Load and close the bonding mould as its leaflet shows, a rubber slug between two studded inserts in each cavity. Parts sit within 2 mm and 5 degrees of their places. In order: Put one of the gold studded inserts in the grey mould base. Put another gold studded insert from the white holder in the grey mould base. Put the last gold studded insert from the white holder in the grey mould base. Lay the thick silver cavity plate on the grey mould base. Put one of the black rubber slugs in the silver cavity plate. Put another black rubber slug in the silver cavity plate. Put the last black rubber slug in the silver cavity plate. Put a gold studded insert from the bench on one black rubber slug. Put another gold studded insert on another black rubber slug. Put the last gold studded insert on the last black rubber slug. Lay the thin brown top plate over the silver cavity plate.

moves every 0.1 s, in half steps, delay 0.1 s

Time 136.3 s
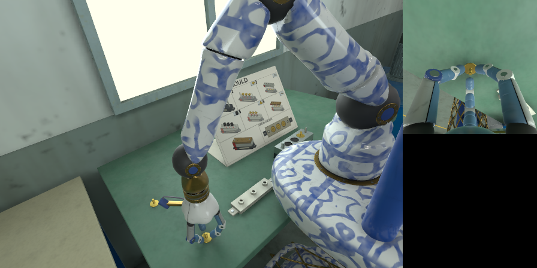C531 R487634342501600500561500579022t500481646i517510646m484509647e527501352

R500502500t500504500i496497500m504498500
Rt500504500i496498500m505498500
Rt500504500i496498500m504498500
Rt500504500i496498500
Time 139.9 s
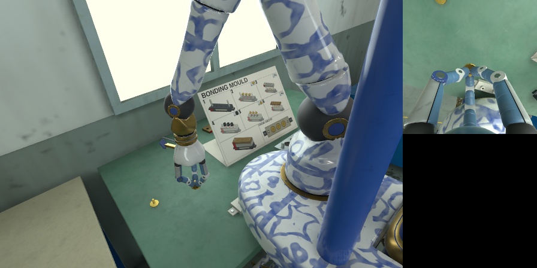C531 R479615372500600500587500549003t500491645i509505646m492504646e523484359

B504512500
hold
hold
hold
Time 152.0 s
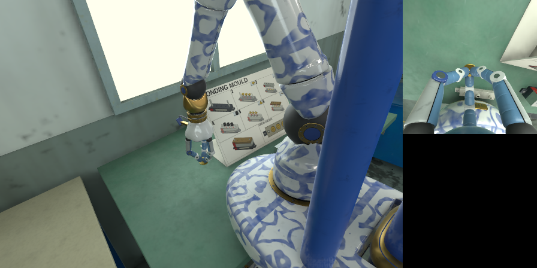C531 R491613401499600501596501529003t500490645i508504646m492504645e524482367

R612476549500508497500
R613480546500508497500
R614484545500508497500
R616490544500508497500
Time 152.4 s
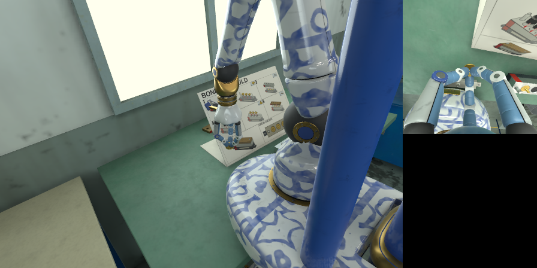C531 R515607411498600500597501523003t500490645i508504646m492504645e537479368

R616494541500506497500
R617498538500506497500
R619502538500506497500
R618506537500506497500
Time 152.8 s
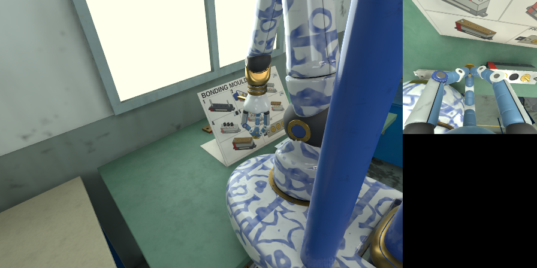C531 R540606420499600500598501518003t500490645i508504646m492504645e544478370

R620512536500506497500
R612518532500506497500
R598524530e524522563
R574532523502504499500
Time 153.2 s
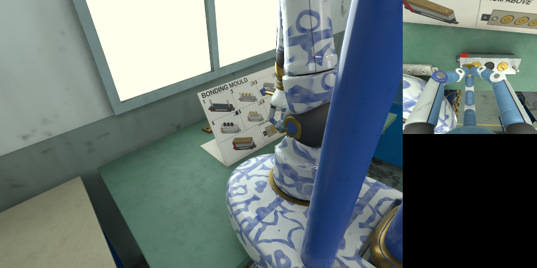C531 R565608427499600500599501514003t500490645i508504646m492504645e546481380

R551538516
R526534507
R510526503
R502516499
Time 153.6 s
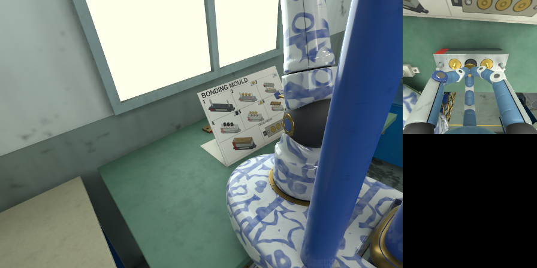C531 R577615430499600500599501512003t500490645i508504646m492504645e551486392

R500508500
hold
hold
hold
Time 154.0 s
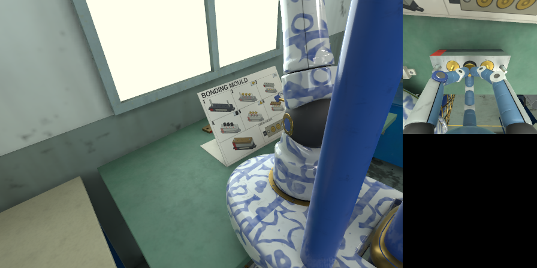C531 R577618431500600500599500512003t500490645i508504646m492504645e551487394

R500500500
R500504500
R501508502
R501510502i490494494m510496495
R500510500
R499510498
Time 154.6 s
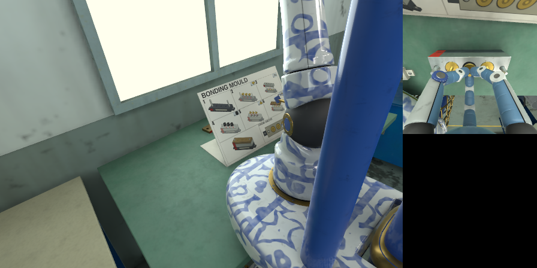C531 R577619431500600500599500512003t500490645i508504646m492504645e552488395

R500510500
R500510500
R500508500
hold
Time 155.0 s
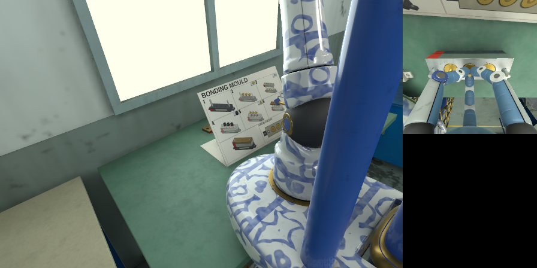C531 R577622431500600500599500512003t500490645i508504645m491504646e552489397

hold
Rt500506497i493495496m508497496
R501504502t500502499i498498499m503499499
Rt500499500i501500500m499500500
Rt500499500i501501500m499501500
Rt500498500i502501500m499501500
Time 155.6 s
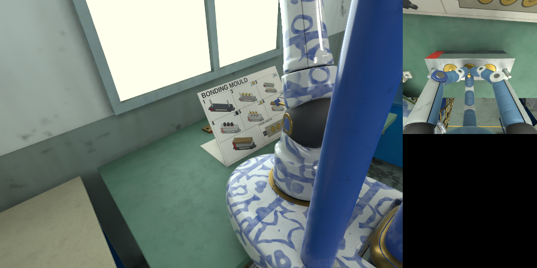C531 R577622431500600500599500512005t500489646i508504645m490504646e553489397

R500498500t500498500i502502500m498501500
R500490500t500495500i505503500m496503500
R499482498i505503501m496503500
R499476498i504503501
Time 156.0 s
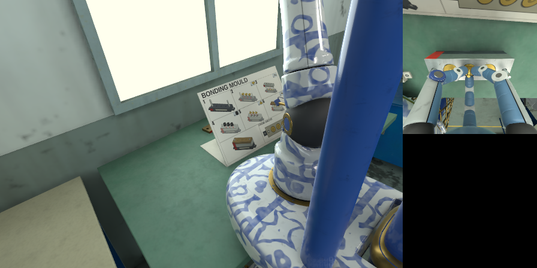C531 R577622431500600500599500512011t500486646i511506645m488506646e552489397

R500474500t500498501i503502501
R500474500
R500478500m499501500
R500488500
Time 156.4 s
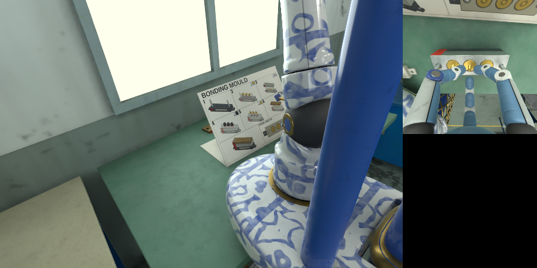C531 R577616431500600501599500512019t500482646i515509646m485508646e551486392

hold
hold
hold
R499508498
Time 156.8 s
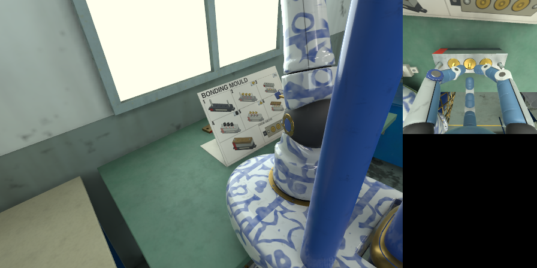C531 R577615431500600500599500512020t500482647i515509646m484509646e551485391

R500518497
R500524497
R499526496
R499520498
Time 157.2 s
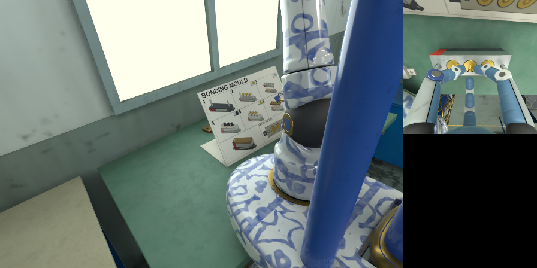C531 R577619430500600500599500512020t500482647i515509646m484509646e551487394

R499514498
R500508500
R499506498
R499506498
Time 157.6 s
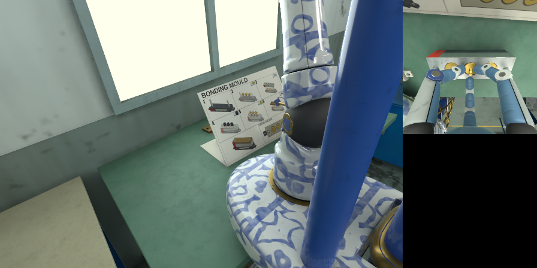C531 R577622430500600500599500512020t500482647i515509646m484509646e552488396

R499504498
hold
R500498500
R501492502
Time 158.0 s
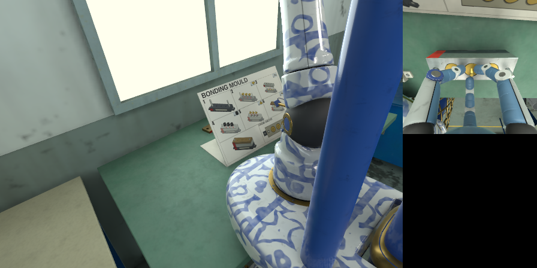C531 R577622429500600500599500512020t500482647i515509646m484509646e553489397

R502484503
R501476504
R501470504
R501472502
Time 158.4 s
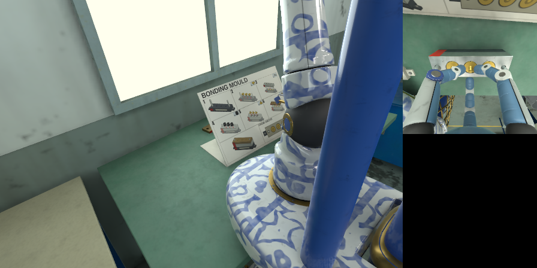C531 R577618430500600500599500512020t500482647i515509646m484509646e552487395

R501478502
R500488500
hold
hold
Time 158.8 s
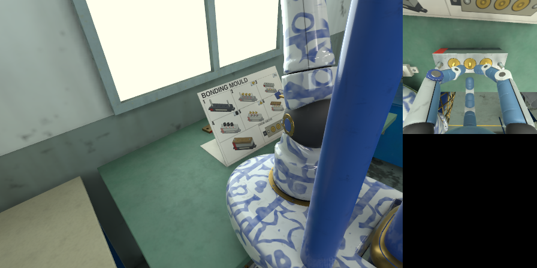C531 R577615430500600500599500512020t500482647i515509646m484509646e551485391

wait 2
R497482505t500494500i505503500m495503500
R491462512500498500500t500489500i510506500m490506500
R479438525500488500500t500484500i514508500m486508500
R468416540500478500500t500483500i516509500m485509500
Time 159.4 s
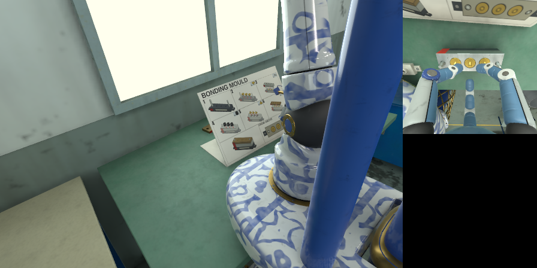C531 R576609432500600500599500514035t500474647i522512646m478513646e550484388

R460406552500470500500t500483500i516509500m484509500
R455400559498462501500t500483500i516509500m484509500
R451400561497456500500t500483500i516509500m484509500
R448402564500452500500t500483500i516510500m484509500
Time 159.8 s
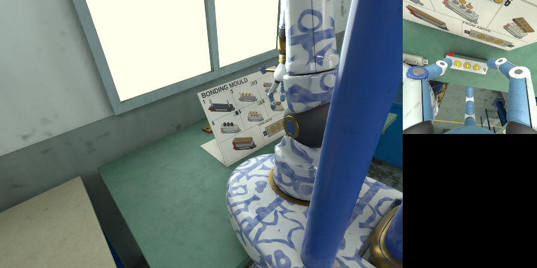C531 R567588443500600500593500537079t500452647i541523647m459523646e548480379

R441406567500450500500t500484500i515509500m485509500
R436414571498448501500
R429426579498444501500
R425438582501442502500
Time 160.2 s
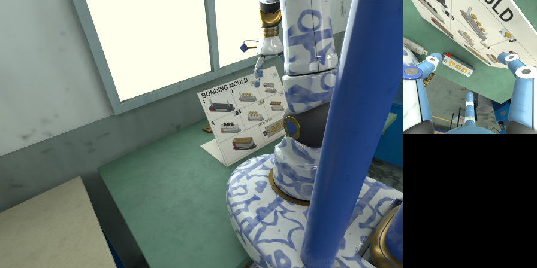C531 R554569458500600500573500569116t500434647i557533647m443533647e546481379

R416450584501442502500
R412464585501442502500
R407482589500440500500
R406502587500440500500
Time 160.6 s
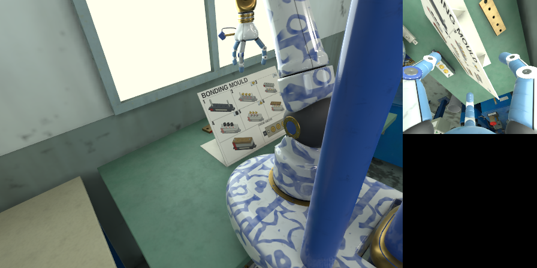C531 R536559475500600500538500593118t500433647i558534647m442534647e540487392

R408528583501440502500
R414550575501440504500
R423578563500442503500
R436600551501444502500
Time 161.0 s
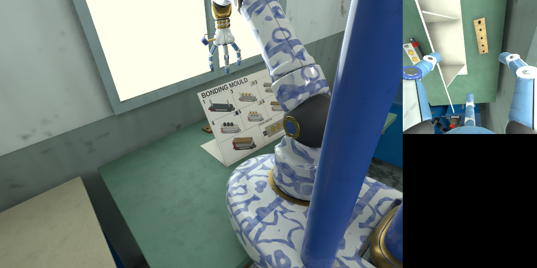C531 R517566492500600499495501600118t500433647i558534647m442534647e533502410

R449614535502446503500
R461620525502448503500
R468626520501452502500
R472626517501456502500
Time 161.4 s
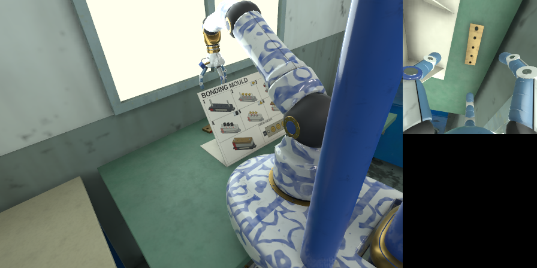C531 R507590499501600499457501590118t500433647i558534647m442534647e528516420

R480618510501460502500
R488608507501468502500
R494594505501476502500
R495576504501484502500
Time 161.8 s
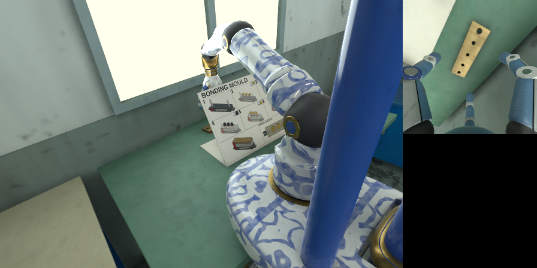C531 R503614501501600499435501576118t500433647i558534647m442534647e526528426

R498550501
R500532500
R500518500501500502500
R500508500
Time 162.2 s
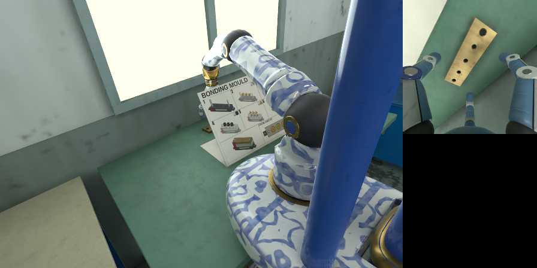C531 R503624501500600500431501572118t500433647i558534647m442534647e525534428

hold
hold
hold
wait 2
R499512498t500506500i496497500m504497500
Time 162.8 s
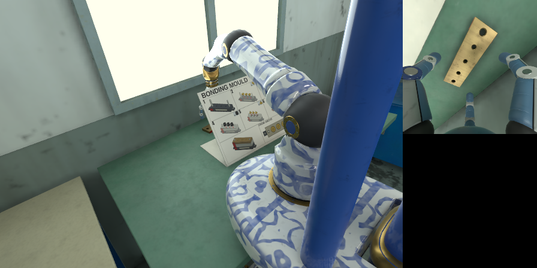C531 R503625501500600500431500572118t500433647i558534647m442534647e525534428

R497526500i491495500
R498536501i496498500m505497500
R500540500i496498500m505498500
R502538499i497498500m505498500
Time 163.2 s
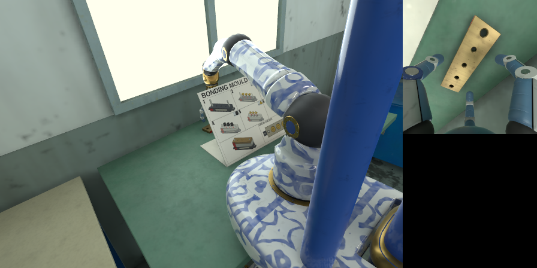C531 R502631501500600500431500572106t500439647i552530647m446531646e525537429

R500530500t500501500
R500522500t500503500m502499500
R500514500t500500499m501499500
R500508500t500504500i494497500m506496501
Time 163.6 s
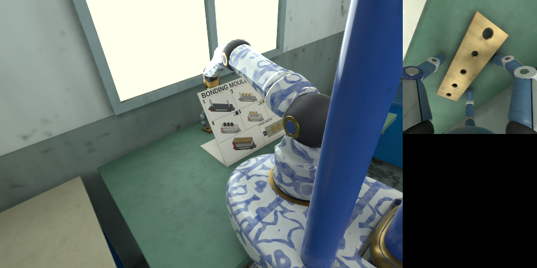C531 R503636501500600500431500572100t500441647i549528647m450529646e525541430

Rt500508500i489494500m511494500
Rt500502500i500501500m500500501
Rm499501500
Rt500499500i498499500m503499500
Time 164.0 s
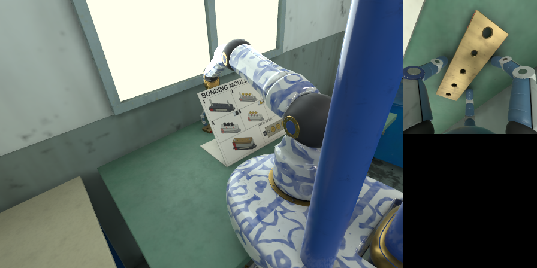C531 R502636502499600501431499572092t500445647i545526646m453527646e525541430

Rt500507500i492495500m508495500
Rt500512500i489494500m511494500
Rt500511500i489494501m511494501
Rt500507500i490494500m511494500
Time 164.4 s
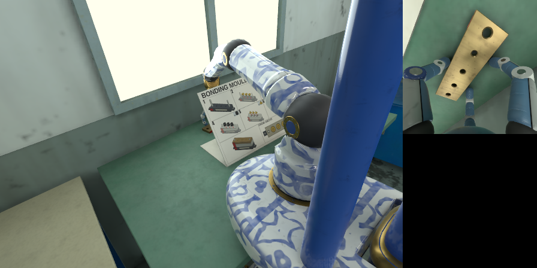C531 R502636502499600501431499572080t500451647i540524646m458524646e525541430

Rt500498499i490494500m510494500
Rt500498500i490494500m510494500
Ri490494500m510494500
Ri490494500m503498500
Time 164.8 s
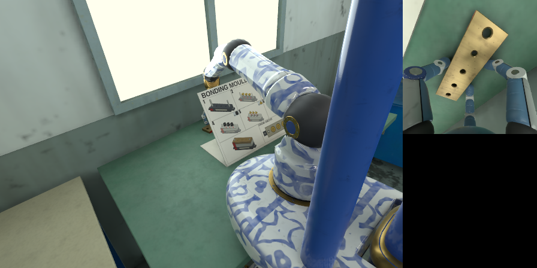C531 R502636502499600501431499572067t500450647i532519647m467519646e525541430

Rt500505500i495497499m504498499
Rt500516497i485491494m515491494
R503508498t500525494i475484487m527484488
Rt500527493i473482485m527482486
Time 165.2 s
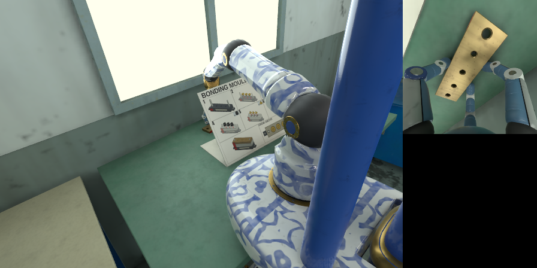C531 R502637502499600500431499572056t500453646i524518645m475518645e525541430

R502508499t500531492i480480488m520480489
R502510499t500530492i489480492m511480492
Ri493479493m507479493
hold
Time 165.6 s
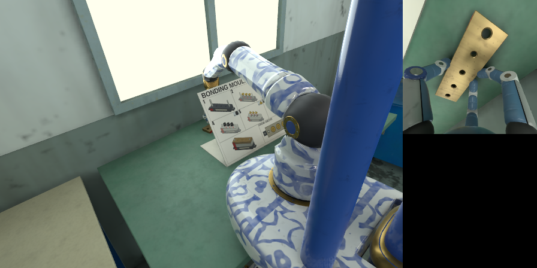C531 R502637502500600500431501572044t500453646i513516642m486516642e524542430

Ri494478493m506478493
hold
Ri496478494m505478493
R502506499i497477494m504477493
R502502499i485483490m515483490
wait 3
R502500499t500530493i489482491m510482491
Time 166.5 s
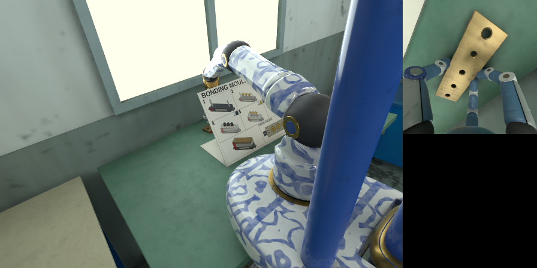C531 R502637501500600500431500572041t500453646i510516641m489516642e524542430

hold
R502498499i489483491m511483491
R502494499
R502488499
R502482499
R500474500
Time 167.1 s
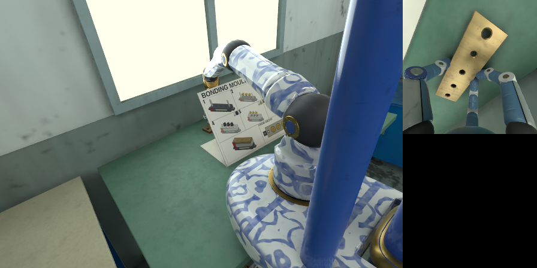C531 R502636501500600499431500572041t500453646i510516641m490516641e524541430

R500472500
R500470500
R500478500
hold
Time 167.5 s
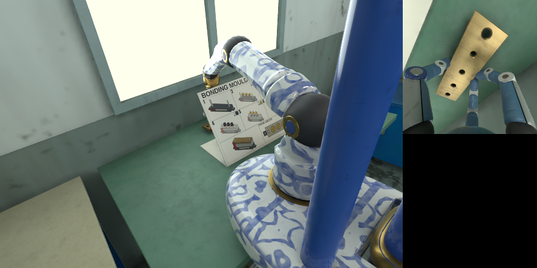C531 R502633501500600500431500572041t500452647i509516641m490516641e525538429

R502492499499500498500
hold
hold
hold
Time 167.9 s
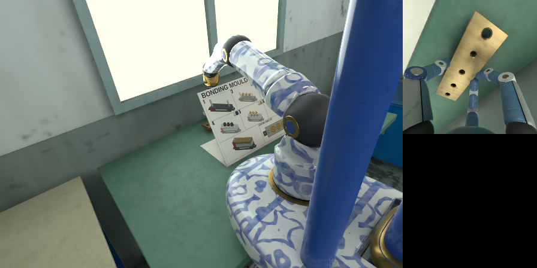C531 R503632502500600500431500572041t500452647i509516641m490516641e525538429

hold
hold
R500492497
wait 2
Ri491482491m509483491
hold
R502486499
R502476499
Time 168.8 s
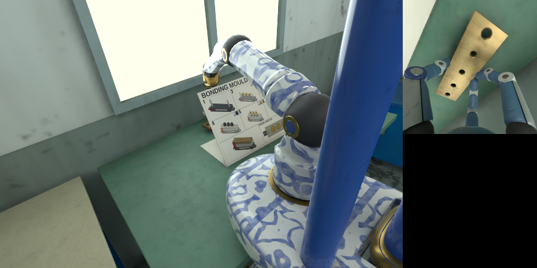C531 R503631501500600500431500572041t500452647i509516641m490516641e525538429

R503458498
R506438495
R511414491
R515396490499502498500
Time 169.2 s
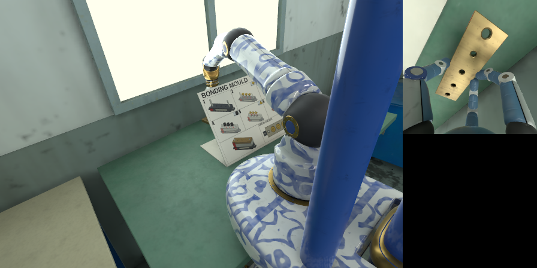C531 R503622501500600500431500572041t500452647i509516641m490516641e525533428

R517380489
R520372490499502498500
R523372487499502498500
R524368486499502498500
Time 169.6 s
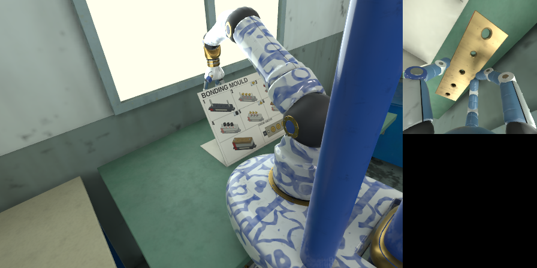C531 R507598499500600500432500573041t500452647i509516641m490516641e528520423

R526368482499504498500
R533374477
R544382465497502500500
R556396451497502500500
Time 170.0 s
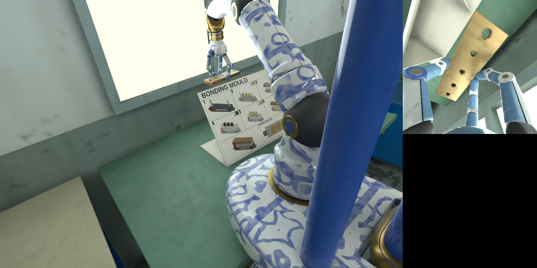C531 R513571495500600500434500575041t500452647i509516641m491516641e532509416

R567420437499504498500
R579448422499504498500i492482491m508483492
R583484414
R584516413497502500500
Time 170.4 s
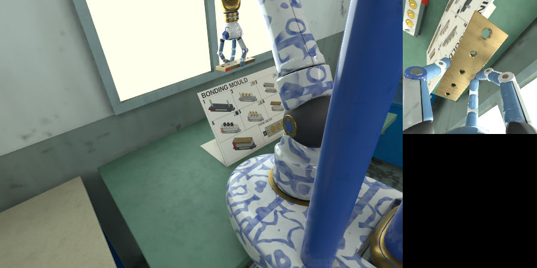C531 R529558481500600501435499576040t500452647i509516641m490516641e540493402

R581542418499504498500
R576560425498504497500
R566574435496504498500
R560588440
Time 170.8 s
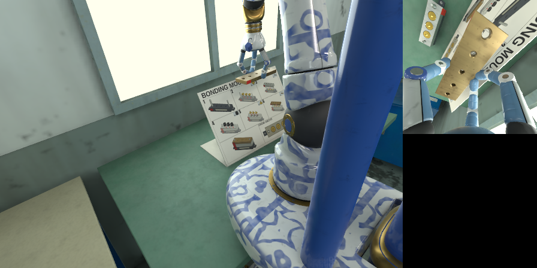C531 R545570464500600500437500578040t500452647i509516641m490516641e547484387

R554596449499502498500
R547600456499502498500
R540598463499504498500
R535592467
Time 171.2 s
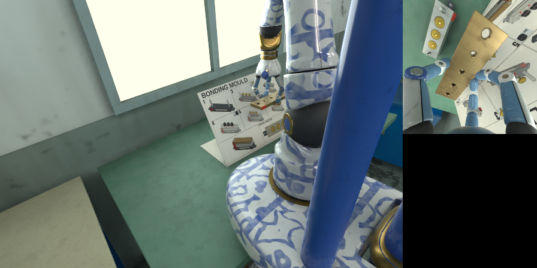C531 R557592454500600500438500579040t500452647i509516641m490516641e550483386

R531578471t500531491i493481492m508482492
R525562477
R519546482
R511530489
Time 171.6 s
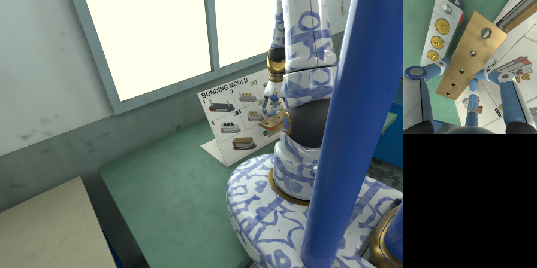C531 R563610449500600500439500579040t500452647i509516641m491515641e552487393

R507514492499502498500
hold
R502496499
hold
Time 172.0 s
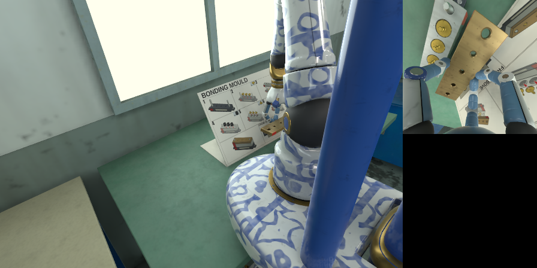C531 R564614447500600500440500580040t500452647i509516641m491515641e553488396

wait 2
R505492491
R512492480m507482493
R523494464502498499500
R529494456502498496500
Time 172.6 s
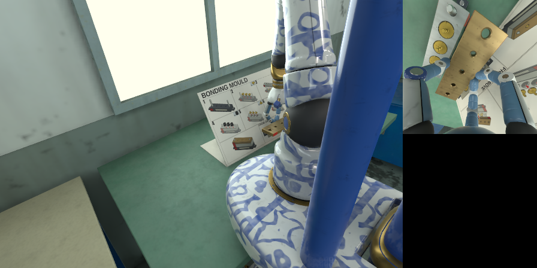C531 R566614445500600500440500580040t500452647i509516641m491515641e554488395

R531496452
R530498454500500497500
R522502467
R512504480
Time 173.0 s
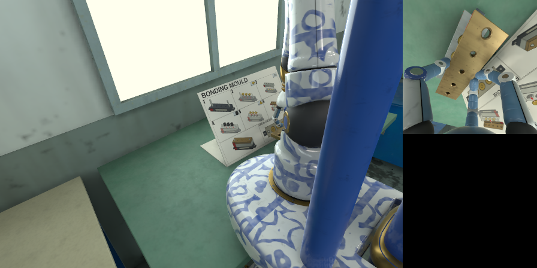C531 R572614436502600502439500579040t500452647i509515641m491515642e556485390

R507502492499500498500
R503500498
hold
hold
